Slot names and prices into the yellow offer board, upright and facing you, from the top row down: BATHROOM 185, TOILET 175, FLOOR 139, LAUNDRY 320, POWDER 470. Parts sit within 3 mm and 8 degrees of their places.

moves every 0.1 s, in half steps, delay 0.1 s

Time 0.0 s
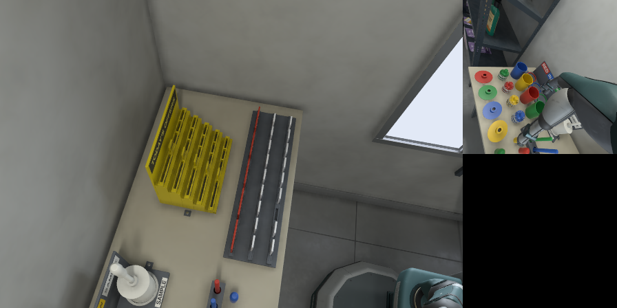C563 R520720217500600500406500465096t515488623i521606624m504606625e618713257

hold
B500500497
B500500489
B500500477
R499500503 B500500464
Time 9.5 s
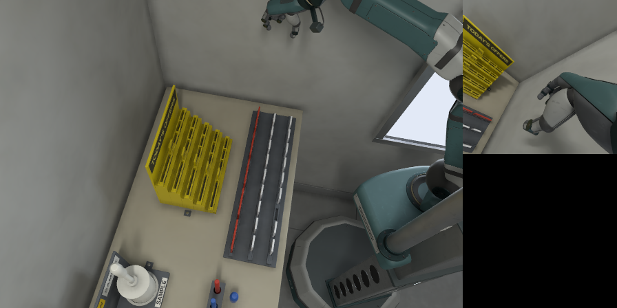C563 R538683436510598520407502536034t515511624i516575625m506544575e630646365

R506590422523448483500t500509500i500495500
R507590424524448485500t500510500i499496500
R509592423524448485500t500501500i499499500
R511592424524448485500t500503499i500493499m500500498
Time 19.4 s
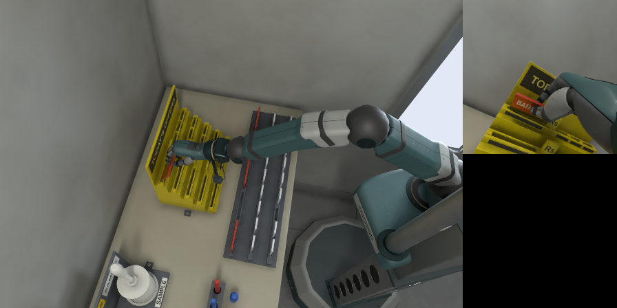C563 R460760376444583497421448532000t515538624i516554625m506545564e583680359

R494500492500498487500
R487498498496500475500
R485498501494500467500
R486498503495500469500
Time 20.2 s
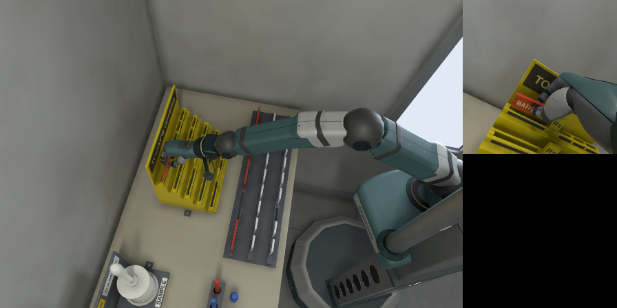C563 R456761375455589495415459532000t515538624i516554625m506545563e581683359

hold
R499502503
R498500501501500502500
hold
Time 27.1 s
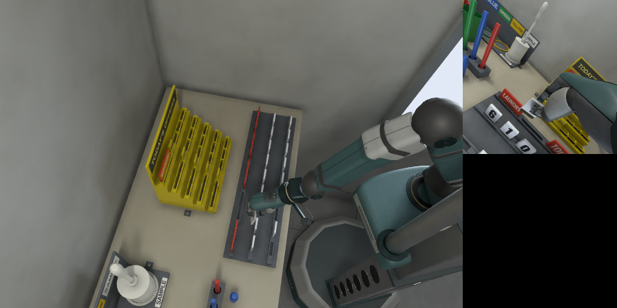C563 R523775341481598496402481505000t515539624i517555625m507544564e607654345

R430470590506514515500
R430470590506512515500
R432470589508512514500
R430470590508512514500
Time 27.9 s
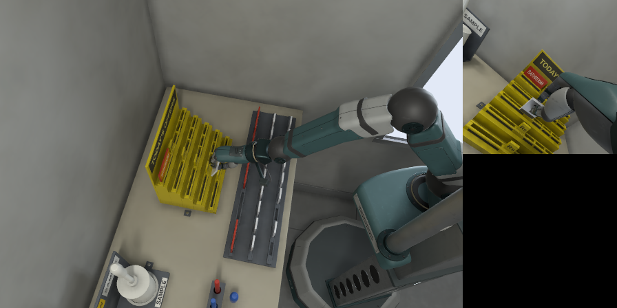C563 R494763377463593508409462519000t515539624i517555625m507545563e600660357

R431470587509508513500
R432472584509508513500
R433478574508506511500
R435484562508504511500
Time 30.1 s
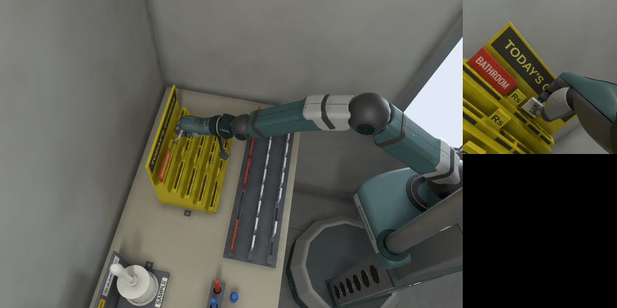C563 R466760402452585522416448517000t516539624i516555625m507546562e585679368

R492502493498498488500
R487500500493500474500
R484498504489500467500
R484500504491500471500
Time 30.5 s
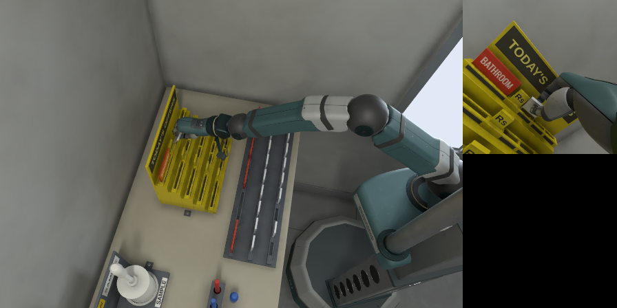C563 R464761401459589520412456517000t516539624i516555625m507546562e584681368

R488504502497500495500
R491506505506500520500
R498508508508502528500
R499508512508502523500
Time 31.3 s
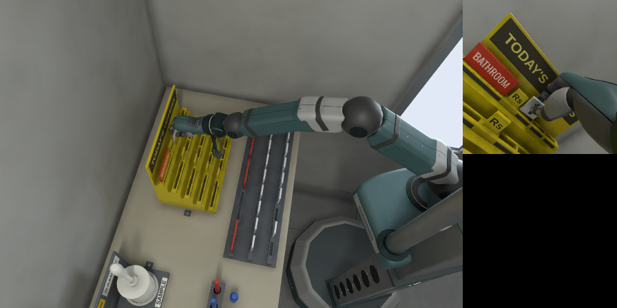C563 R462762404455587521414452518000t516540624i516556625m507546562e582684369

R499500503t502508497
hold
R499502503501500502500
R500506504503500505500
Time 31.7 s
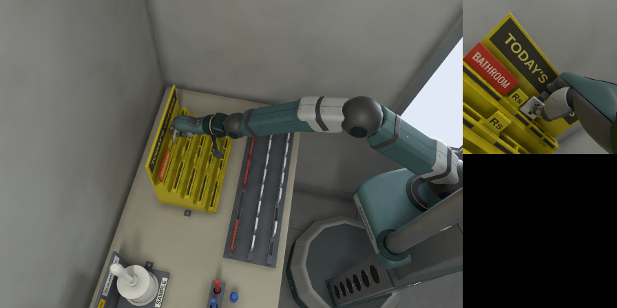C563 R461762404455587521414451518000t516540624i516556625m507546562e582684369

R501510506502500508500
R498510505
Rt501504499i501495499
R498502501500500500500t500499500i500499500
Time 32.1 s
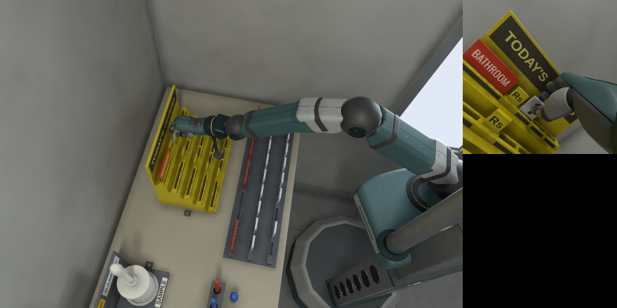C563 R461763405452585522416448517000t517540623i516557625m507546562e582685369

R500498500t500497500i500501500
R500496500t500496500i499503499
R500496500t500493500i499506499m500500502
R500496500t499492501i499507500m500497504
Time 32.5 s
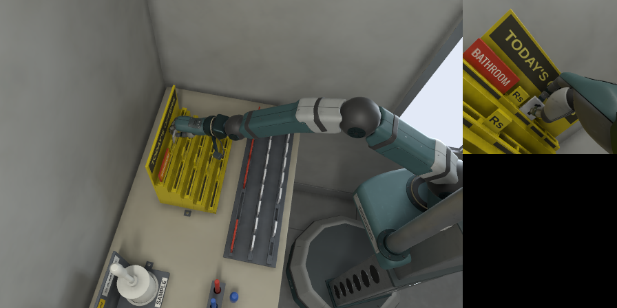C563 R461763405452585522416448517000t516537624i516559625m507546562e582685369

R500488500t499494501i499504501m500497506
R501476502m500499505
R515470503501500497500
R540472511502502495500m500500502
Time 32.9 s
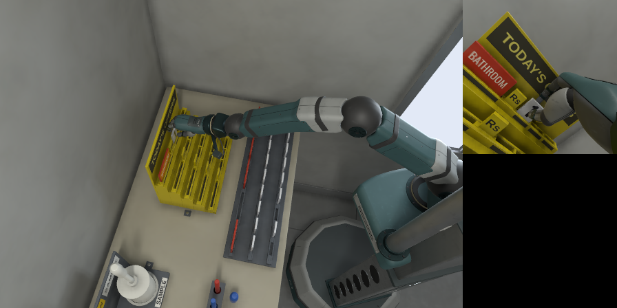C563 R461761405452585522416448517009t515530624i515565626m507543568e583684369

R567488519502504490500m499500502
R588514525501506486500m499500502
R601536528500506484500m500500502
R605546530500506484500m500500502
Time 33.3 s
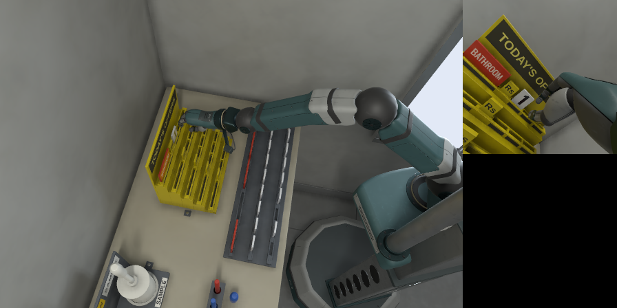C563 R473759408458587524414453519010t515529625i515565626m506543571e589675369

R606546532500508484500m500500502
R606546534500508484500m500500502
R606546534500508484500m500501502
R604546533500508484500
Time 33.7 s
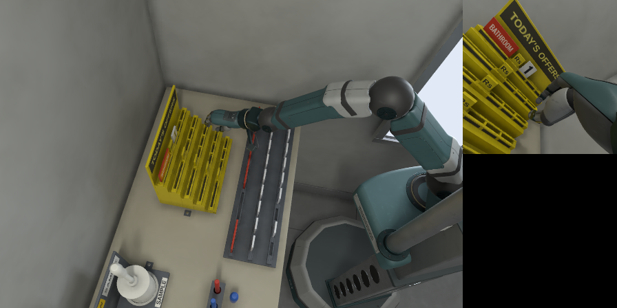C563 R495768414468591526410462523010t515529625i515565626m506543573e596668372

R604546533500508482500
R606544532500508482500
R606544534498510483500
R606546534498512483500
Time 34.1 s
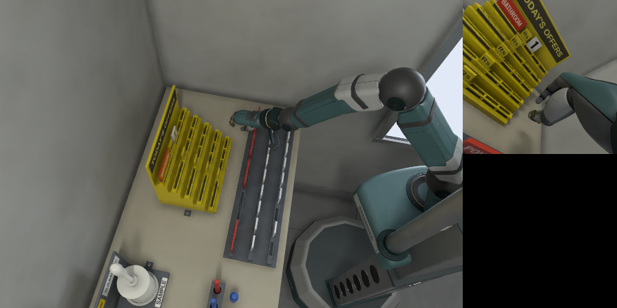C563 R516777420480594528408472528010t515529625i515565626m506544574e601665375

R599546533497512486500
R591544531497510486500
R578542527498508488500
R561540522498506488500
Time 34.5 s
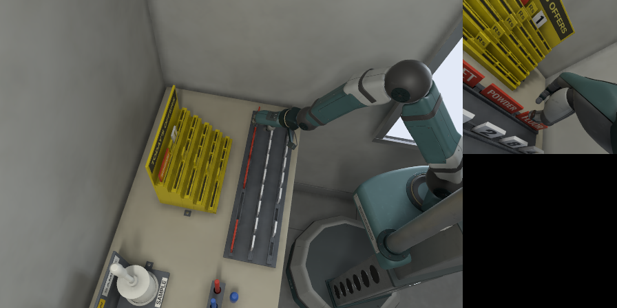C563 R537787426492596527408482535010t515529625i515565626m506544574e605664380

R542532516498504492500
R528524510499502494500
R517514507498502496500
hold
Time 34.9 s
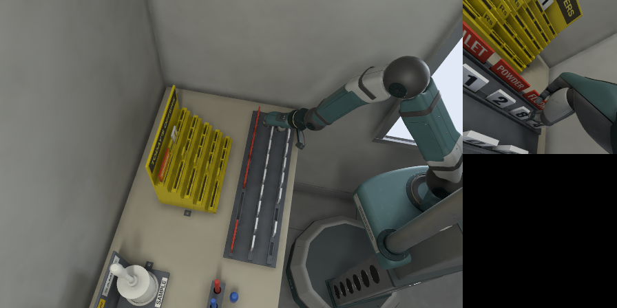C563 R547794429499597526408488539010t515529625i515565626m506544574e605666384

hold
hold
R500508500
R500518500t500506500i501493500
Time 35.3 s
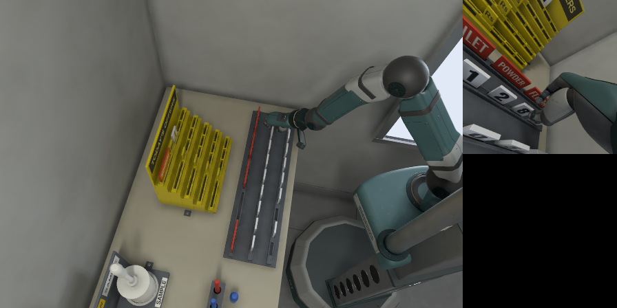C563 R548795429500597525409489539010t515529625i515565626m506544574e605666385

R498530501
R498534501t500505500i501493500
R500528500t500505500i501493500
R502518499t500505500i501493500
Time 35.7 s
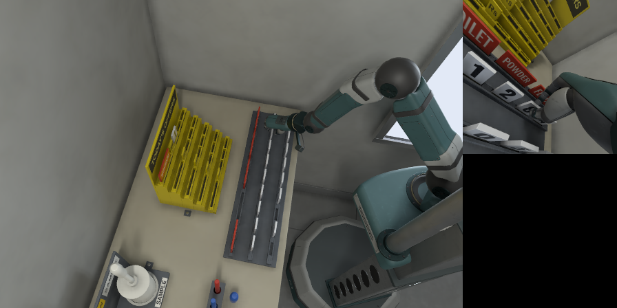C563 R547801429500597525409490539001t515535625i516557626m506544574e603670387

R500508500t500505500i501494499
Rt500503499i501495498
Rt501507497i501491497m500500498
Rt502511496i502488496m500500497
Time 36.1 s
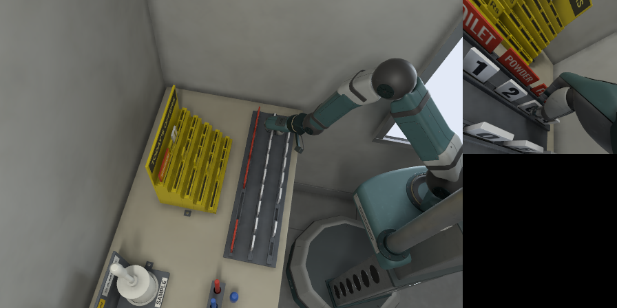C563 R547802429500597525409489539000t515537625i517554626m506544574e602672388

Ri502488496m500500497
R502498499m500500497
R502488499m500500497
R500476500m500500497
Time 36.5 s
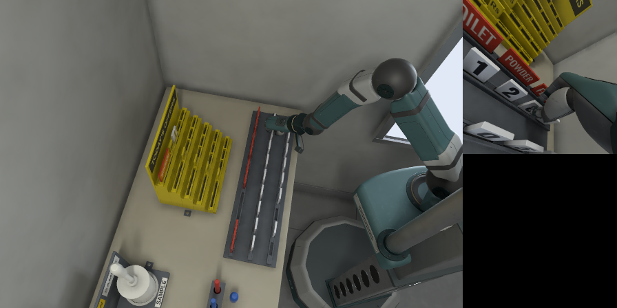C563 R548802429500597525409489539000t515537625i517553626m506544570e602672388

R501456502
R498440501m500500497
R487422498501498502500
R472412494502496504500m500500497
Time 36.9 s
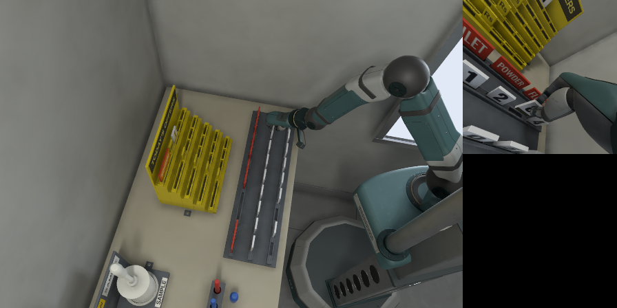C563 R547792429499597525409489539000t515537625i517553626m506544567e606666384

R446422488503496510500
R420442482501494515500m500501498
R405458478500494518500
R400460478500494518500
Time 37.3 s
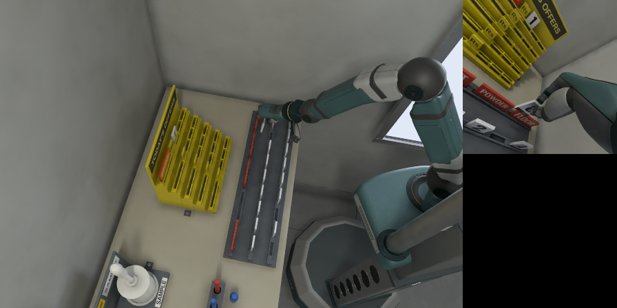C563 R534778427491596527408482536000t515537625i517553626m506544564e609660378

R401460476500494518500
R401460476501494520500
R401460476501494520500
R401460476499494519500
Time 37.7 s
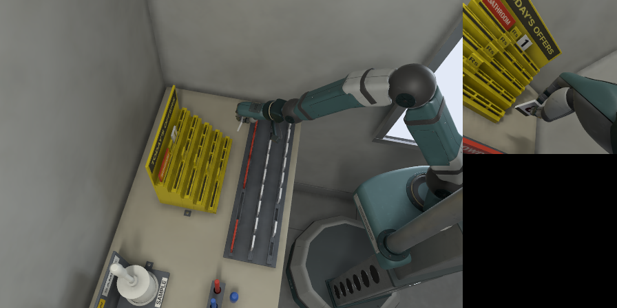C563 R514769423478594527410470532000t515537625i517553626m506545564e604662375

R401460476499496519500
R401460476499496519500
R402460478500496521500
R405462478499496519500
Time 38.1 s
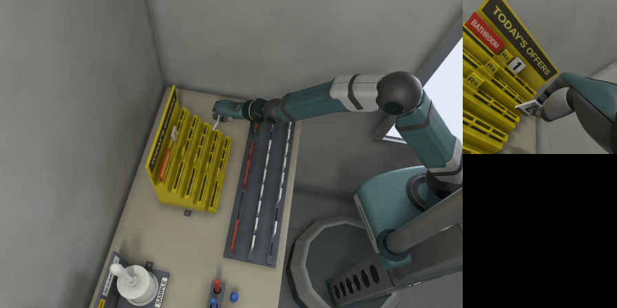C563 R493761418465591525413459529000t515537625i517553626m506545564e598666373

R412472484498496517500t502512496i501489496m500500499
R420482490497498515500
R436494498498498513500
R449502502498500510500
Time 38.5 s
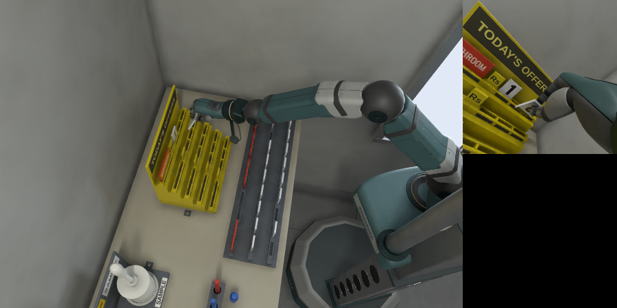C563 R475756416455587522418450528000t516537624i516553626m506545563e591673372

R465504503499500507500
R479506502500500504500
R492506502
R498504501
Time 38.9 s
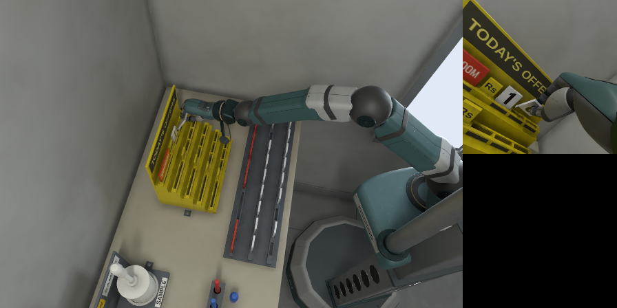C563 R468757416452585522420447528000t516537624i516553626m506545563e587679373

hold
hold
hold
R503508501499500503500
R503514501500500504500
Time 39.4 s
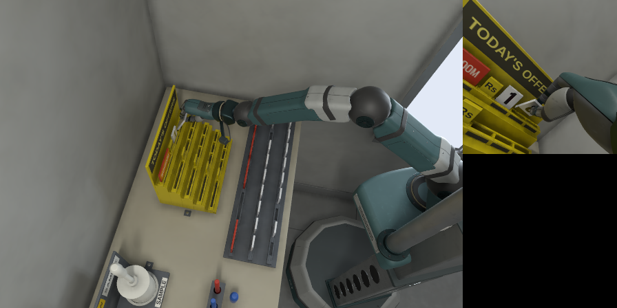C563 R468757416452585522420447528000t516537624i516553626m506545563e587680373

R501516502
R499510503501500502500
R501506506
R501504511499502498500
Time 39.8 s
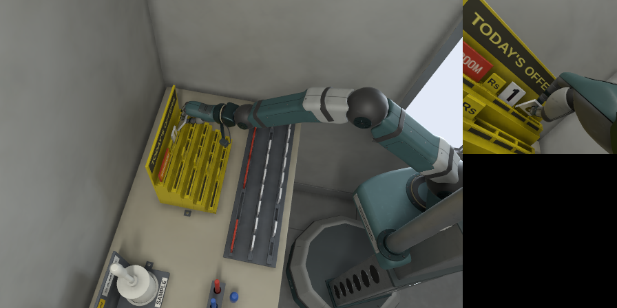C563 R468760417450584522421445528000t516537624i516553626m506545563e586681373

R494502510494502485500
R488500507489500472500
R484498504486500465500
R487498505488500468500
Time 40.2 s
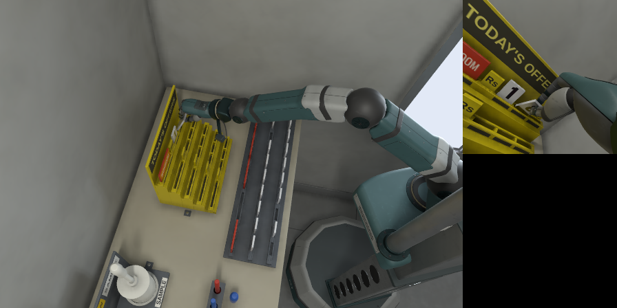C563 R467761418461590518415457531000t516537624i516553626m506545563e585683374

R488502504496500493500
R491506500507500517500
R494508494511498526500
R495508491510498522500
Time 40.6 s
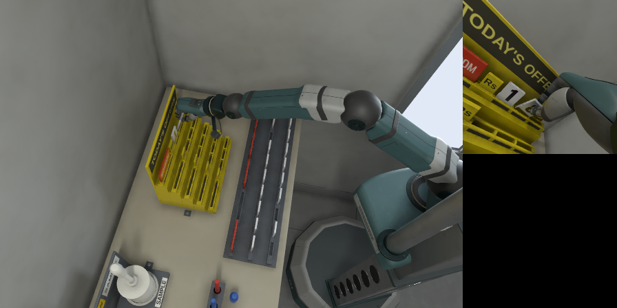C563 R465761418463591517414459531000t516538624i516553626m506545563e584685375

R496506493505498513500
R498504496501500506500
hold
hold
